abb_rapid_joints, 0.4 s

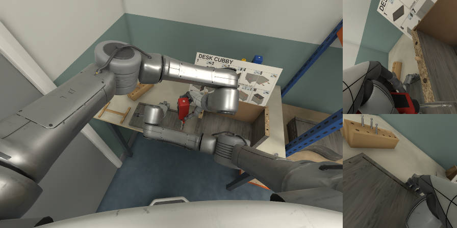R joints 34 6 -64 70 -3 -78 92, 609 17 806, -2 1 -100, 94 -35 -3, 104, tips 6 -37 116, 25 137 117, 7 136 118, -11 136 115. L joints 84 -2 -90 71 -130 105 -93, 520 -103 992, -7 52 -85, -99 -12 1, 36, tips 14 -22 134, 26 -73 135, 6 -75 135, -10 -76 131. Torso joints 888. Base. Head -5 56. Camera 127 -8 1574, 56 -5 -83, -9 -100 0
T_ROB_R: MoveAbsJ [33.8,5.6,-64.5,70.2,-3.3,-78.4,91.9], vmax, fine, tool0;
T_ROB_R: g_MoveTo 103.7;
T_ROB_R: Set_thumb [5.9,-37.3,116.0];
T_ROB_R: Set_index [25.0,136.7,117.2];
T_ROB_R: Set_middle [6.6,136.2,118.2];
T_ROB_R: Set_ring [-11.5,135.8,115.4];
T_ROB_L: MoveAbsJ [84.4,-1.8,-90.4,70.8,-129.8,104.5,-93.4], vmax, fine, tool0;
T_ROB_L: g_MoveTo 35.8;
T_ROB_L: Set_thumb [13.9,-21.9,134.1];
T_ROB_L: Set_index [25.7,-73.2,135.0];
T_ROB_L: Set_middle [6.2,-74.6,135.2];
T_ROB_L: Set_ring [-10.1,-75.5,131.1];
Set_torso [887.7];
Set_base [0.0,0.0,0.0];
Set_head [-5.1,55.9];

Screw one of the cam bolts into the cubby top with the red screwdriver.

T_ROB_R: MoveAbsJ [33.6,5.6,-64.9,69.9,-4.1,-78.1,92.5], vmax, fine, tool0;
T_ROB_R: Set_thumb [2.9,-30.6,120.1];
T_ROB_R: Set_index [26.0,135.7,118.2];
T_ROB_R: Set_middle [6.2,133.7,118.9];
T_ROB_R: Set_ring [-11.4,134.4,116.1];
T_ROB_L: MoveAbsJ [85.3,-1.7,-91.2,71.1,-128.5,104.0,-92.9], vmax, fine, tool0;
T_ROB_L: g_MoveTo 20.4;
T_ROB_L: Set_thumb [12.9,-62.9,120.1];
T_ROB_L: Set_index [22.7,-50.3,127.1];
T_ROB_L: Set_middle [6.1,-62.1,130.7];
T_ROB_L: Set_ring [-9.7,-70.2,129.8];
